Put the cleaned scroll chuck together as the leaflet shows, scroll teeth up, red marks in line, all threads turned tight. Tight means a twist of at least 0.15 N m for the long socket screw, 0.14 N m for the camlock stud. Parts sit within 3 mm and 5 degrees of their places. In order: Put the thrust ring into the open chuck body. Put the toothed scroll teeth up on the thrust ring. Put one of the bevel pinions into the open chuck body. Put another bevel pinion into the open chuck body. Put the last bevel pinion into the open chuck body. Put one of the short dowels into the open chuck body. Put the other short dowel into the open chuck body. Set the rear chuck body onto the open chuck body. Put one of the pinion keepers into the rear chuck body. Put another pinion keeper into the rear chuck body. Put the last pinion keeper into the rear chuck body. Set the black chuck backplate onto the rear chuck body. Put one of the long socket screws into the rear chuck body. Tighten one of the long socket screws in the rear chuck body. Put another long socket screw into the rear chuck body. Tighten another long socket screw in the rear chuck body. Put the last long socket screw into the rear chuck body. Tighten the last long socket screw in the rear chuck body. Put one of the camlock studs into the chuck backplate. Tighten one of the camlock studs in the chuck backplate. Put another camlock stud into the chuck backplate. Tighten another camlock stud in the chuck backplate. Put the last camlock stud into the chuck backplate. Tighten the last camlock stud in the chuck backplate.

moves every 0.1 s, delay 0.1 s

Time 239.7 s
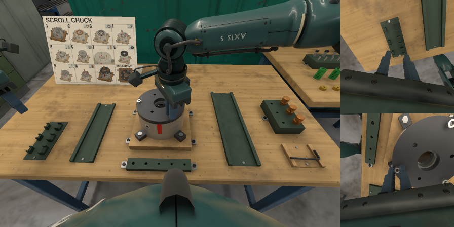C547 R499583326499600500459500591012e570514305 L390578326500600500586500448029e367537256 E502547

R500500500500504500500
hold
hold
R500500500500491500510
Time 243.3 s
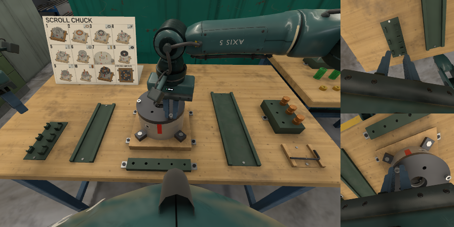C547 R499583326500600499402500521012e571520306 L390578326500600500586500448029e367537256 E502547

R500500500500501500500
hold
hold
R500500500500490500510
R500500500500480500508
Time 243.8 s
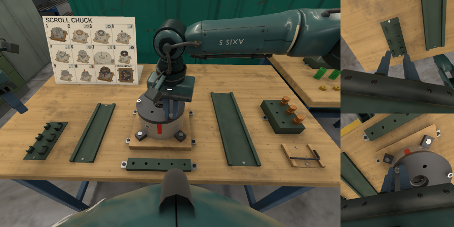C547 R499583326500600499402500520013e571520306 L390578326500600500586500448029e367537256 E502547

R500500500500473500500
R500500500500469500500
R500499500500467500500
R500499500500469501500
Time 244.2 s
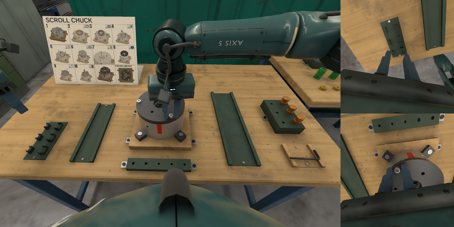C547 R499583326500600500402500479020e571521307 L390578326500600500586500448029e367537256 E502547

R500500500500481501500
R500501500500493500500
hold
hold
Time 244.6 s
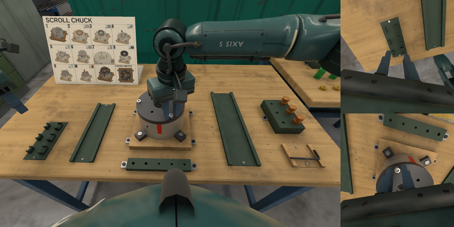C547 R499583326500600500410500457020e571522307 L390578326500600500586500448029e367537256 E502547

R500500500500510500480
R500500500500520500500
R500500500500528500500
R500500500500532500500e499493499
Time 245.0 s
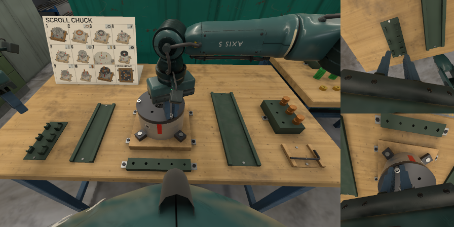C547 R499583326500600500402500480011e571522307 L390578326500600500586500448029e367537256 E502547

R500500500500497500500
hold
hold
hold
